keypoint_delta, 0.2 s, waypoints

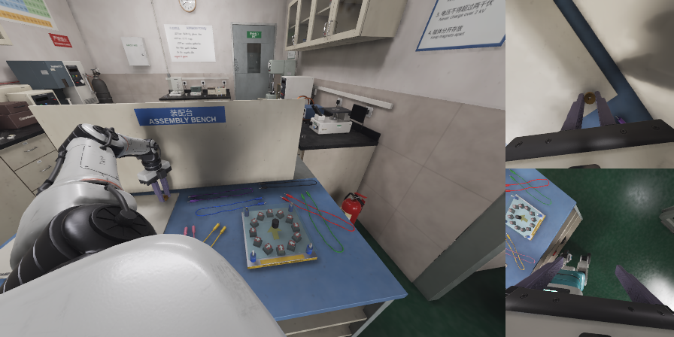R 311 50 -65, 0 100 0, 59 0 -81, 128. L -418 537 607, 0 100 1, 36 0 93, 27. Base. Head 54 32. Camera 575, 0 53 85, 100 0 0

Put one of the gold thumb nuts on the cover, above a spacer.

R500500499 L508459498492500476511500524
